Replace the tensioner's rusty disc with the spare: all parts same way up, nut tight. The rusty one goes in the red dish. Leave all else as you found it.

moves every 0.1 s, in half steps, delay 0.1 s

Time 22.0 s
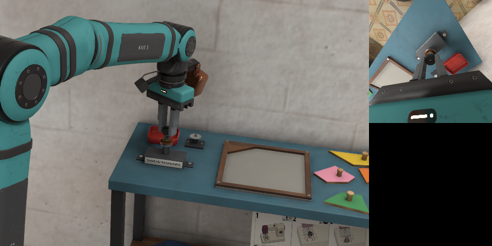C526 R502675586499600500417499556022

R497494497501356498500
R498494496501356498500
R498494496501358498500
R498494496503358497500
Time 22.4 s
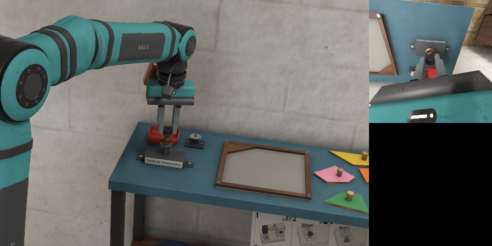C526 R502675586499600499403499476022

R497492497503358497500
R497492497503358500500
R497492497503358500500
R497492497503358500500
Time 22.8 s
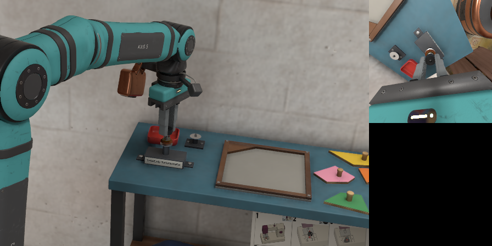C526 R502675586500600499452499412022

R497492497503358500500
R497492497502358501500
R497492497502360501500
R497492497502376501500
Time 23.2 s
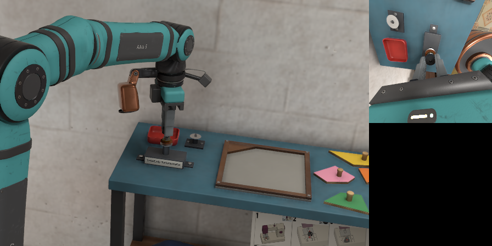C526 R502675586501600499533499406022

R497492497502400501500
R497492497502438501500
R497492497500468503500
hold
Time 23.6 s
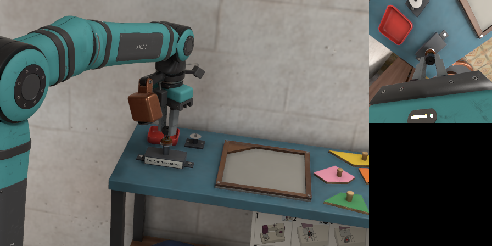C526 R502675586501600500578499437022

hold
hold
R497492497500534503512
R497492497500568503500
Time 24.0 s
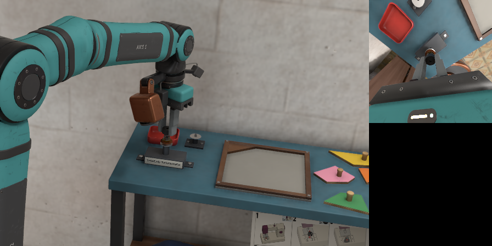C526 R502675586501600500579499439022

R497494497500606503500
R500498497502626501500
R500500497502636501500
R500498497500640500500
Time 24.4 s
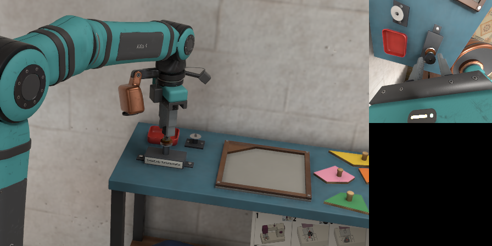C526 R502674586500600500530500405034

R498498499500642500500
R498498499500642500500
R498498499503642500500
R500498497503640500500
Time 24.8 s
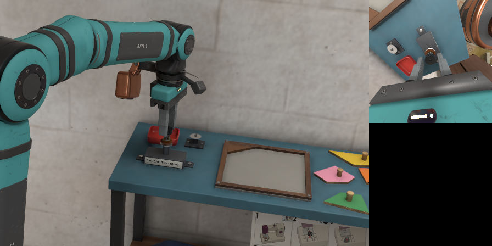C526 R502674586500600499450500414034

R498498499502640501500
R497498497500640500500
R497498497500642500500
R497498497500642500500
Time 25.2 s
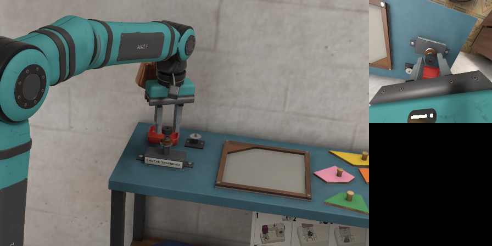C526 R502675586500600500402500479034

R500496497501642498500
R500498497501642498500
R498498499501640498500
R498498499500640500500
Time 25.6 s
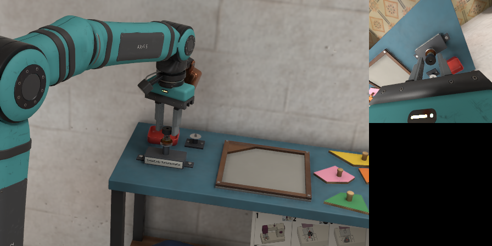C526 R502675586500600500419500559034

R498496499500640500500
R498496499500642500500
R497498497500642500500
R497498497500642500500
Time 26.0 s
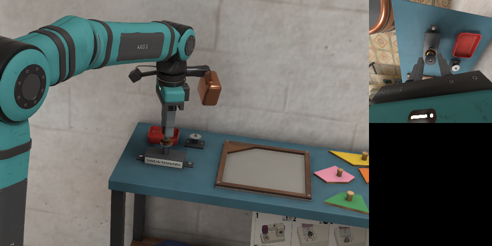C526 R502674586500600500489500599034

R500498497500640500500
R500498497500640500500
R498498499500640500500
R498498499500642500500
